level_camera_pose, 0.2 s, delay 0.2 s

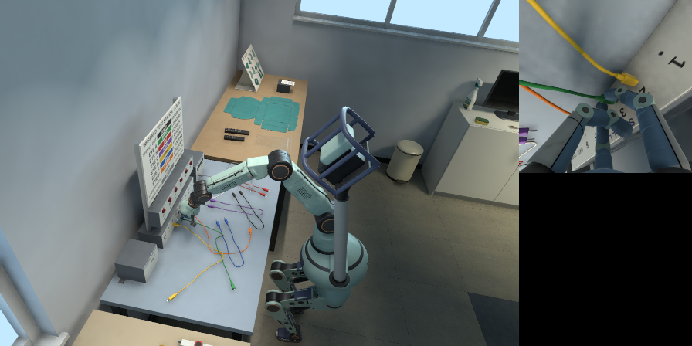R -254 1195 1150, -42 89 19, -88 -45 13, 17, tips 0 26 104, 11 0 143, -12 0 143. Base. Camera 1236, 6 61 79, 100 -10 0
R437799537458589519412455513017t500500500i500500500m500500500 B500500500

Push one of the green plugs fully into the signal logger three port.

R435799538455589503413455522002i488501495m513502495
